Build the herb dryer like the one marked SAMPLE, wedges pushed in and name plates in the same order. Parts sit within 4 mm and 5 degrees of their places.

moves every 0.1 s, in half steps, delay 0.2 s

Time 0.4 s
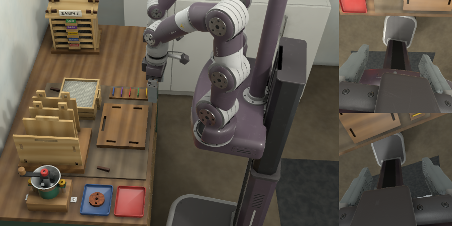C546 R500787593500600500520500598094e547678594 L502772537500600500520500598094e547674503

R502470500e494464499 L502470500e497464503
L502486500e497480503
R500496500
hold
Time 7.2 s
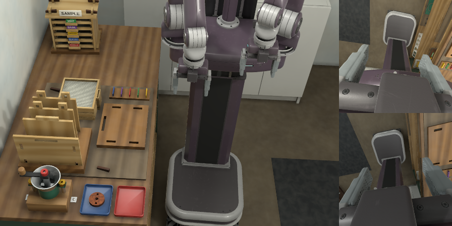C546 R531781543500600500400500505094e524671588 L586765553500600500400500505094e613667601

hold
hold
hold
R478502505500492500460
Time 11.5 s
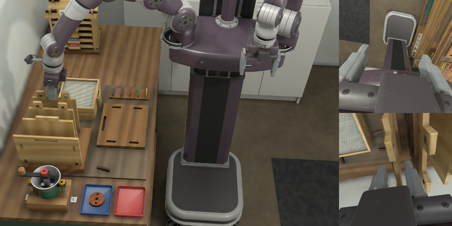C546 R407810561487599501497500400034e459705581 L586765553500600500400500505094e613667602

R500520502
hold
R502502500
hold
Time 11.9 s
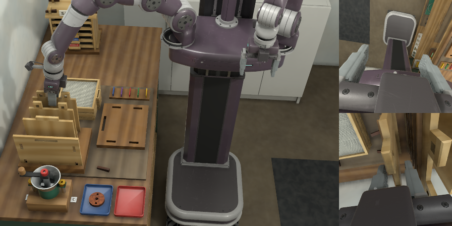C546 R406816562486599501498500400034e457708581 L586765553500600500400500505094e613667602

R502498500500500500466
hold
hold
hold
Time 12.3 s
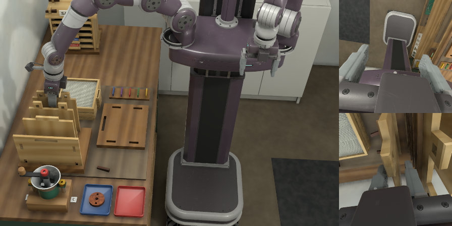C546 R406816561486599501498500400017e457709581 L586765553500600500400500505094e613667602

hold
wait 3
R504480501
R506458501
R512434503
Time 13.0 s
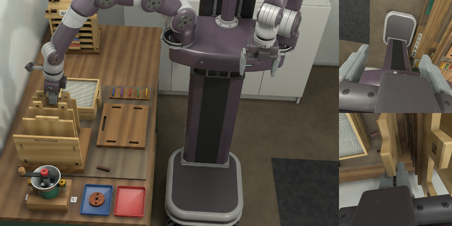C546 R406815561486599501497500400009e458708581 L586765553500600500400500505094e613667602

R523422505500504500500
R544434514500510500500
R564458526500518500500
R587480540500526500500
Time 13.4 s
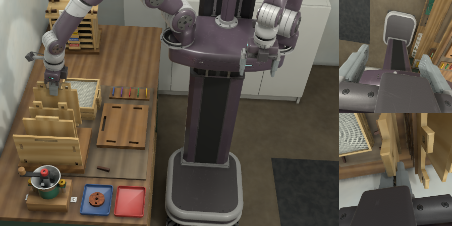C546 R411802563486599501494500400009e465697583 L586765553500600500400500505094e613667602

R606492548500534500500
R615498554500546498500
R611498555501556496500
R592500549501568496500
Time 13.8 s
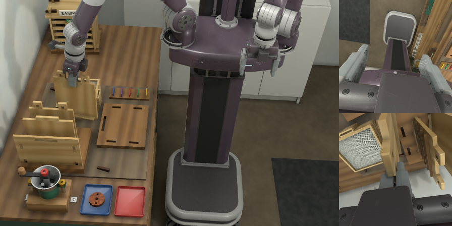C546 R431800572486599504470499405009e476687587 L586765553500600500400500505094e613667602

R569502540500576498500
R552502532500578498500
R543500528500578498500
R541500528502580498500
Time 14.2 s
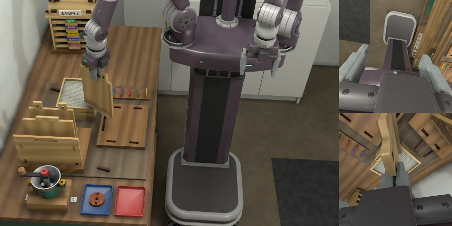C546 R446800581490599510426499432009e483683590 L586765553500600500400500505094e613667602

R541502528502578500500
R541500526500578500500
R543500526500578500500
R539500525500578500500
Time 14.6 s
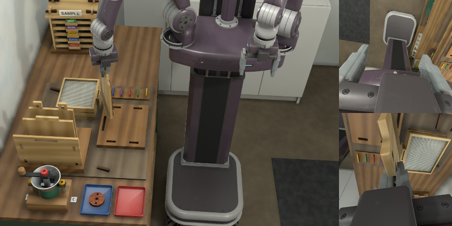C546 R455801586498599514401500484009e485682592 L586765553500600500400500505094e613667602

R538502525500578500500
R534502522500578498500
R530502521500578498500
R527502518500578500500
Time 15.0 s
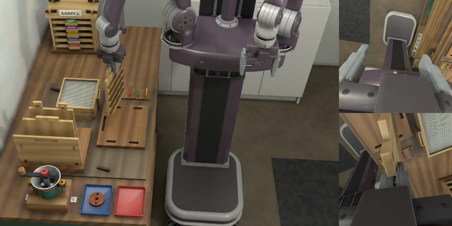C546 R462802591506599513409500541009e486682595 L586765553500600500400500505094e613667602

R527502518500578500500
R525502516500576500500e495498515
R523502515500576500500e495498515
R523504515500574500500e496500518
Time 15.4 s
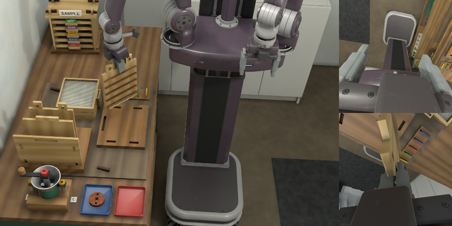C546 R467803595511599507446500584009e486682598 L586765553500600500400500505094e613667601

R521508515500570500500
R518520512500556498500
R512534509500538500500
R507540504500520500500
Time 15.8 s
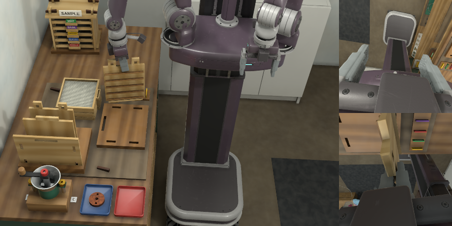C546 R472806598514599501494500600009e484683602 L586765553500600500400500505094e613667601

R504536501
R502522500
hold
hold
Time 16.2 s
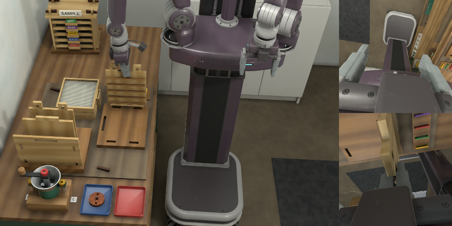C546 R472813598514599499503500600009e478688601 L586765553500600500400500505094e613667601

hold
R502498500
R500504500
R500508500
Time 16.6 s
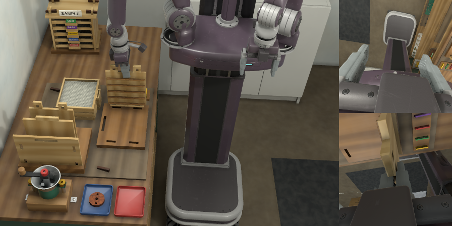C546 R472813599514599499502500600009e478689601 L586765553500600500400500505094e613667601

R502508500
R502508500
R502508500
R502508500
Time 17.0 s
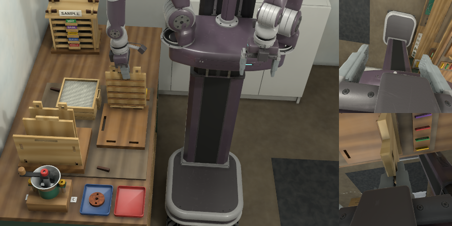C546 R472816599514599499502500600009e476690601 L586765553500600500400500505094e613667601

R502508498
R502508498
R502506500
R502504500
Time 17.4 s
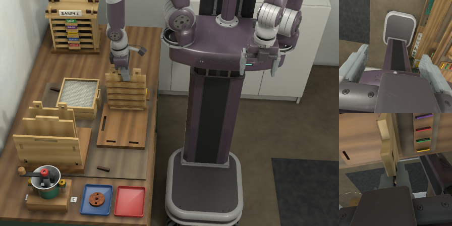C546 R472818598514599500502500600009e474693601 L586765553500600500400500505094e613667601

hold
R504500501500502500525
hold
R502500500
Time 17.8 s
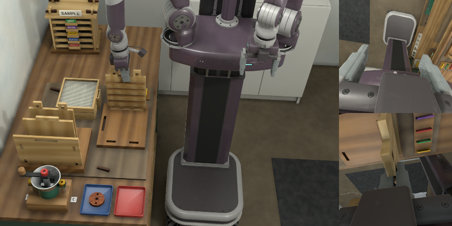C546 R472819598514599499503500600009e474693601 L586765553500600500400500505094e613667601

hold
hold
hold
hold
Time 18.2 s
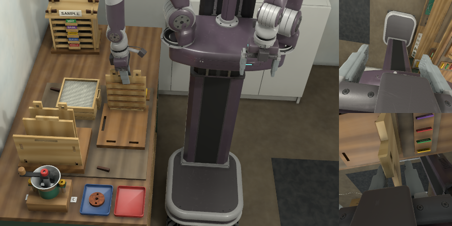C546 R472819598514599499503500600034e473694601 L586765553500600500400500505094e613667601

hold
hold
hold
R500476500
R496454499500498502500
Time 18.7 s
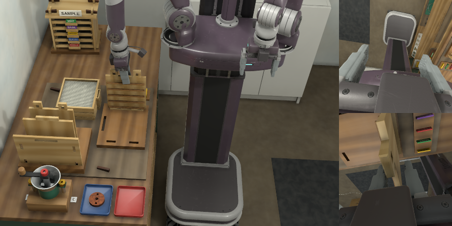C546 R472819599514599499503500600034e473694601 L586765553500600500400500505094e613667601

R489434495500490502500
R483424492500480502500
R473426482497456505500
R463436471494434507500
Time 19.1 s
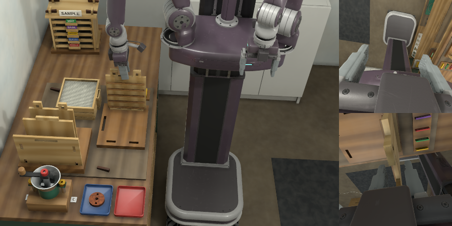C546 R470809598513599500498501600034e482684602 L586765553500600500400500505094e613667601

R459450464494422507500
R456462459496420507500
R450474456498418508500
R446484455501418506500
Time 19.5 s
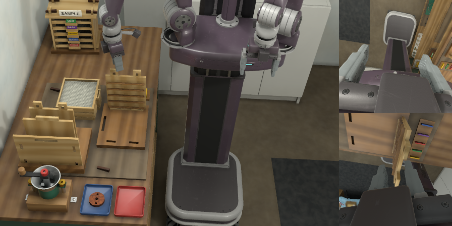C546 R462797592508600501453502588034e489678599 L586765553500600500400500505094e613667601

R446492455503420505500
R445496453503422507500
R445498453505422507500
R445498453505420507500
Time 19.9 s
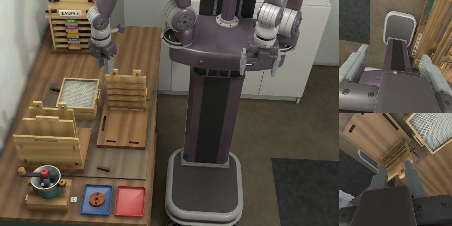C546 R450794582502600506411499546034e486680594 L586765553500600500400500505094e613667601

R445498453505420507500
R445500453505420507500
R443498451505420507500
R443498451503420507500
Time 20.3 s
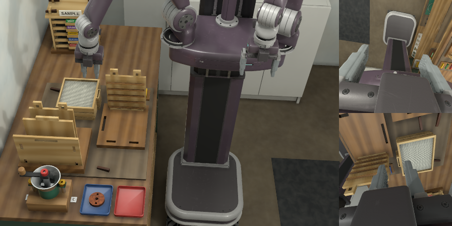C546 R438794572494599508401494488034e481684587 L586765553500600500400500505094e613667601

R445498451503420507500
R445500451505420507500
R445504453507420508500
R447508453508422508500
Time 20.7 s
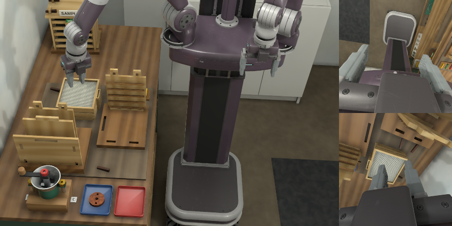C546 R426794561486599505425493435034e476689582 L586765553500600500400500505094e613667601

R448512456510424508500
R452516459510428508500
R462516469508442508500
R476512480507460508500
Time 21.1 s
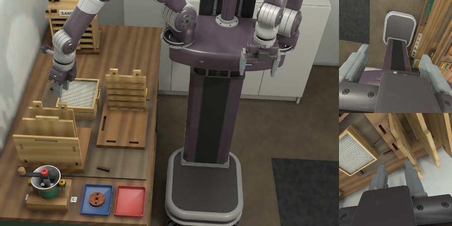C546 R414797551479598503472497404034e470696577 L586765553500600500400500505094e613667601

R490506492503480505500
R498500498
hold
R502496502500500500500
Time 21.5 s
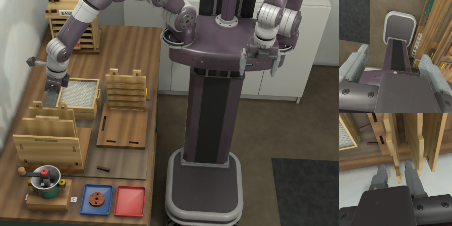C546 R409799547476597501497501400034e468699575 L586765553500600500400500505094e613667601

hold
hold
R498518502
R493538503
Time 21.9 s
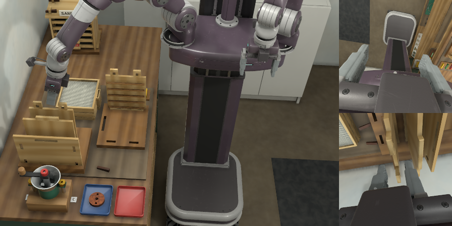C546 R409799547476597501498501400034e468699575 L586765553500600500400500505094e613667601

R489552506
R487554505
R489546504
R494532501498500502500
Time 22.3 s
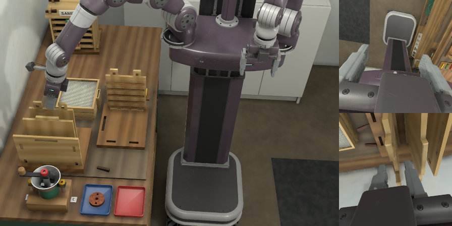C546 R407808548476597501497501400034e464706574 L586765553500600500400500505094e613667601

R498522502
R498518502
R498510502
hold
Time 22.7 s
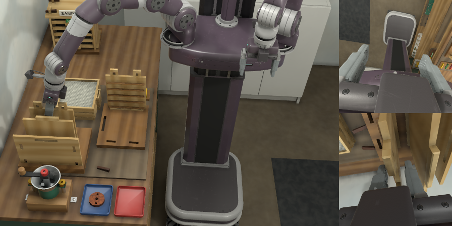C546 R405815548476597501497500400034e461711573 L586765553500600500400500505094e613667601

hold
R504496501500500500466
hold
R502498502
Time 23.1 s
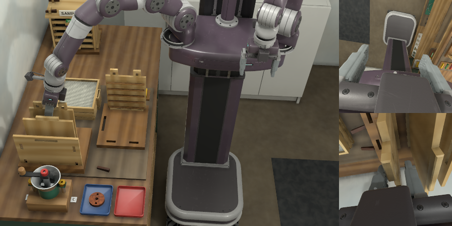C546 R405816548476597500497500400033e461711573 L586765553500600500400500505094e613667601

hold
hold
hold
hold
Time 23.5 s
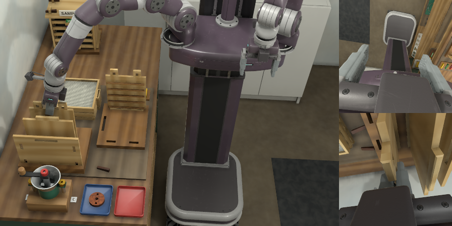C546 R405816548476597500497500400009e461711573 L586765553500600500400500505094e613667601

hold
R502482500
R502464500
R504456501
R510460500
R528474502
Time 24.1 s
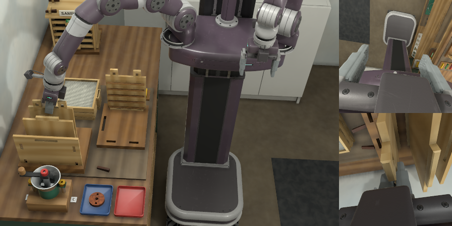C546 R405812548476597501497500400009e462707574 L586765553500600500400500505094e613667601

R549486501500502500500
R576494500
R598496501
R614498503
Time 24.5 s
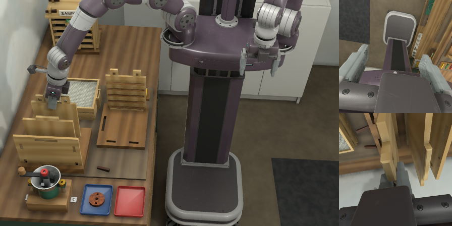C546 R412808548475597500497500400009e468701574 L586765553500600500400500505094e613667601

R622498503
R624500503
R621502507
R618502512
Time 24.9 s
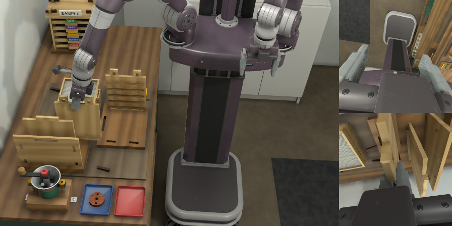C546 R435808548475597500497499400009e481694573 L586765553500600500400500505094e613667601

R613502515
R597506515
R575510513
R545520508
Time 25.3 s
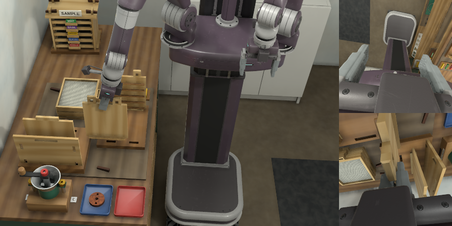C546 R459809550475597500497499400009e494691574 L586765553500600500400500505094e613667601

R521524505
R508518502
hold
hold
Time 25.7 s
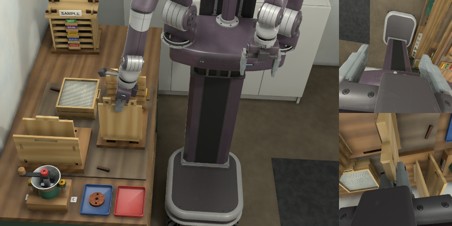C546 R468813551476597501497500400009e497694574 L586765553500600500400500505094e613667601

hold
hold
R501500504
R501506506
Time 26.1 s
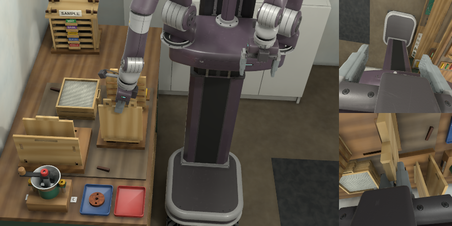C546 R468813551476597501497500400009e497694574 L586765553500600500400500505094e613667601

R501508504
R502508502
R502508502
R502508502
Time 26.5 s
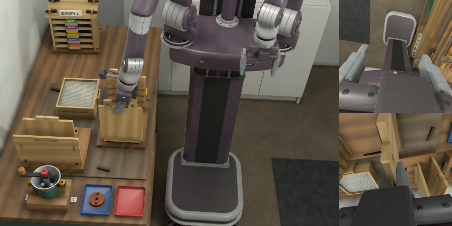C546 R467815551476597500497500400009e497696574 L586765553500600500400500505094e613667601

R502508500502500500500
R502508500
R502508502
R503506503
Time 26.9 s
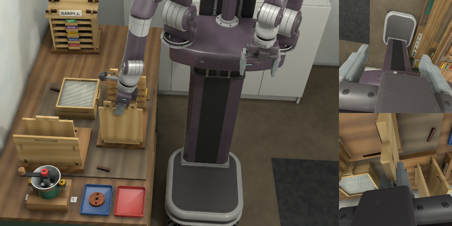C546 R467818551476597501497500400009e496698573 L586765553500600500400500505094e613667601

R503504503
R502500502500500500525
R502500502
hold
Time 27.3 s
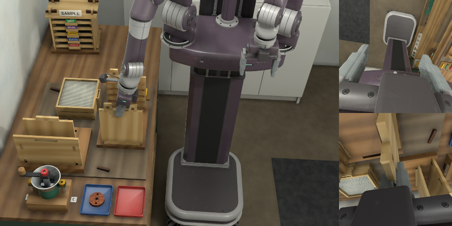C546 R468819551476597501497500400009e496699573 L586765553500600500400500505094e613667601

hold
hold
hold
hold
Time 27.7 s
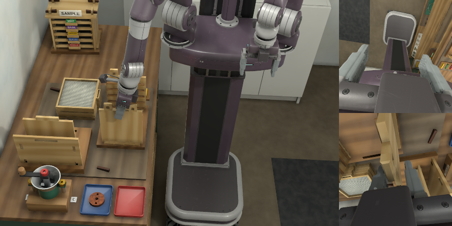C546 R468819551476597501497500400034e496699573 L586765553500600500400500505094e613667601

hold
hold
R500498502
hold
hold
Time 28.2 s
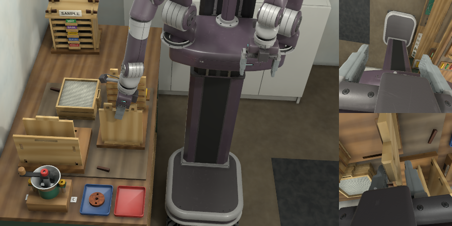C546 R467819552476597501497500400034e496699573 L586765553500600500400500505094e613667601

hold
R508480502
R512460501
R511442498
R507434497
